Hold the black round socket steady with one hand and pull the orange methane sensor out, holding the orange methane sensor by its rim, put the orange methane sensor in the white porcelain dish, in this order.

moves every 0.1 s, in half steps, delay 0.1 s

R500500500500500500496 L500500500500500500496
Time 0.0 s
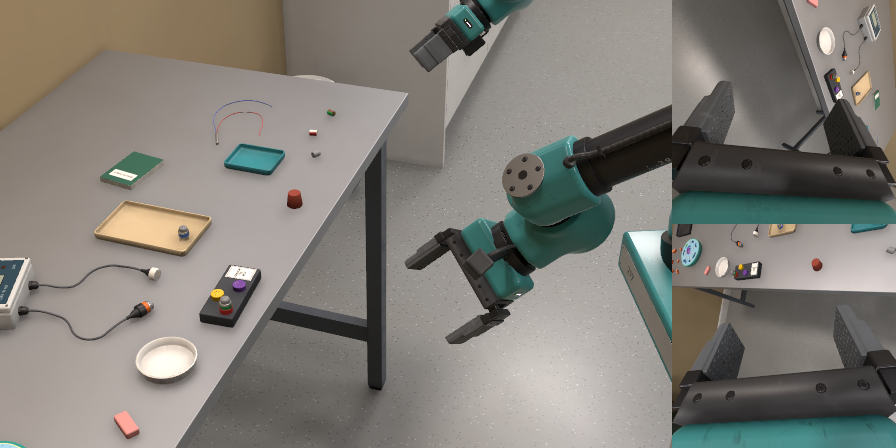C536 R526684626422557475498537593094 L522694480424565499457451575094

R493504494502498500500 L495502503498504500500
R481510486502496500497 L490504508496510501492
R466516476504492499500 L479508514489520504500
R454520468508488500496 L464510523482532506496
R438528456510486500500 L450516532476544509500
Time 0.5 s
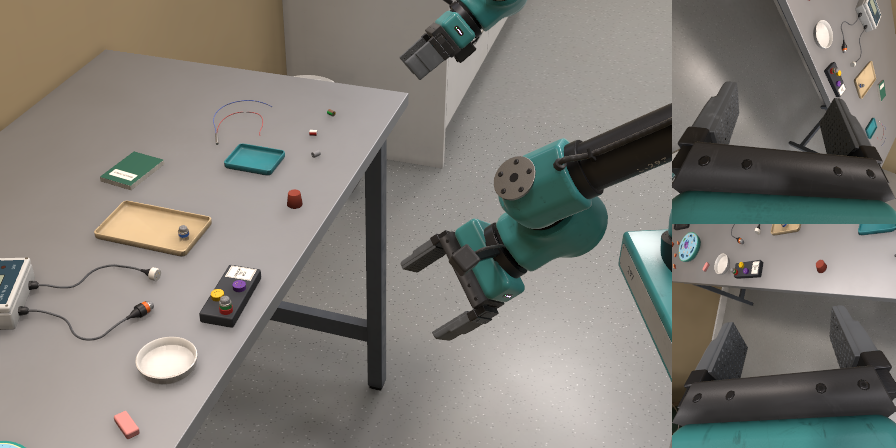C536 R521686622423558473494535594083 L519695482423563503466455583082

R427534447510482500496 L445518535473552513496
R436530454510484500500 L452516531477544511500
R461518471506490499500 L471508518486526507500
R479506483502496500500 L487504512493514505500
R483506486502496500500 L492506510493512503500
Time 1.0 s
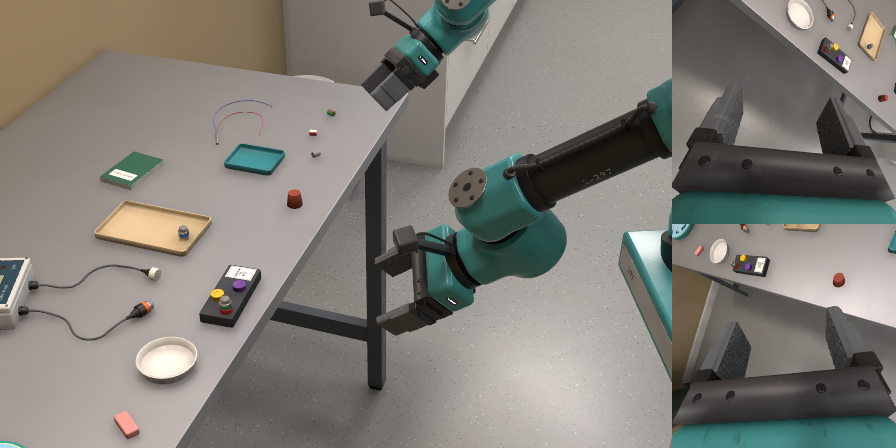C536 R506693611427561469482527595079 L508698489421559519501471596078

R484506488504496501500 L488502508495512505500
R482508488504496501500 L485500505494512507500
R482508488502496500500 L486502507492510507500
R482508488502496498500 L488506510492510507500
R483508486502496498500 L488504508494510507500
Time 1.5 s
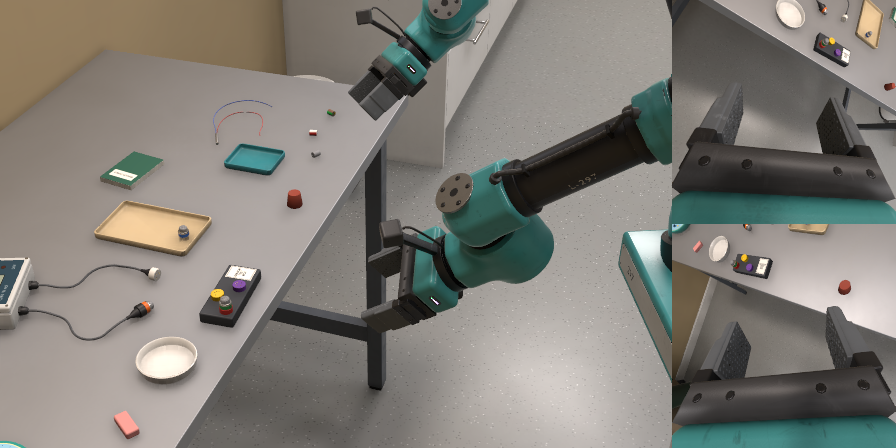C536 R502695608428562468479525595079 L504699492422558524513478597078

R472514478504494501497 L481506510492516510496
R447524462508488500500 L464512525482534519500
R426536447513482499493 L448518534474546527494
R417540441514480501500 L443518537471548531500
R417538441514480501497 L443516537470548534496
